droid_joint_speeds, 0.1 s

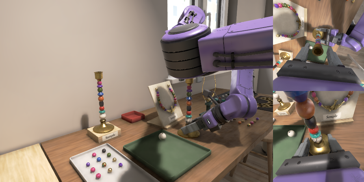R joints 83 17 59 112 -137 -98 -33, 487 -1 28, 83 6 -55, 7 -100 0, 61. L joints 82 14 111 88 -44 -140 -149, 485 1 226, 0 0 -100, -100 7 0, 60. Torso joints 760. Base. Camera 192 621 332, 66 -72 -22, -74 -67 -5

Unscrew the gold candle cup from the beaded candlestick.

[0.01, 0.00, 0.01, 0.01, 0.01, 0.00, 0.00, 0.36, 0.01, 0.00, 0.00, -0.01, 0.01, 0.01, -0.09, 0.36, -0.004, 0.000, 0.000, 0.00]
